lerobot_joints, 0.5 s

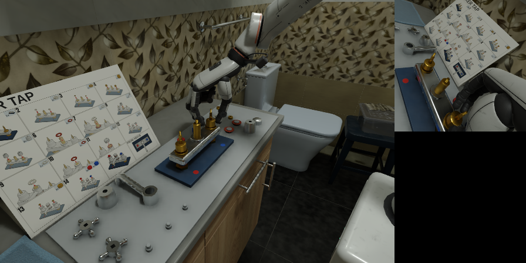R joints 11 16 111 37 48 -103, 623 20 106, 1 1 -100, 71 70 1, 33, tips 20 38 177, 33 92 178, 9 93 178, -14 57 94, -30 55 85. Torso joints 520. Base. Camera 192 515 453, 60 -61 -52, -72 -69 -2
{"j1.pos": 10.7, "j2.pos": 15.9, "j3.pos": 110.7, "j4.pos": 37.1, "j5.pos": 47.9, "j6.pos": -102.9, "grip.pos": 24, "thumb_x.pos": 19.5, "thumb_y.pos": 38.2, "thumb_z.pos": 176.6, "index_x.pos": 33.4, "index_y.pos": 92.3, "index_z.pos": 178.0, "middle_x.pos": 9.2, "middle_y.pos": 92.8, "middle_z.pos": 177.6, "ring_x.pos": -13.8, "ring_y.pos": 56.7, "ring_z.pos": 94.0, "little_x.pos": -30.4, "little_y.pos": 55.1, "little_z.pos": 84.6, "t1.pos": 519.8, "forward.pos": 0.0, "left.pos": 0.0, "turn_left.pos": 0.0}

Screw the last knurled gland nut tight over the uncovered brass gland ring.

{"j1.pos": 10.8, "j2.pos": 15.4, "j3.pos": 111.5, "j4.pos": 37.4, "j5.pos": 47.9, "j6.pos": -103.2, "grip.pos": 21, "thumb_x.pos": 21.3, "thumb_y.pos": 40.6, "thumb_z.pos": 176.5, "index_x.pos": 33.5, "index_y.pos": 89.3, "index_z.pos": 178.0, "middle_x.pos": 9.2, "middle_y.pos": 90.8, "middle_z.pos": 177.6, "ring_x.pos": -13.8, "ring_y.pos": 56.7, "ring_z.pos": 93.9, "little_x.pos": -30.3, "little_y.pos": 55.2, "little_z.pos": 84.2, "t1.pos": 519.8, "forward.pos": 0.1, "left.pos": 0.1, "turn_left.pos": 0.0}
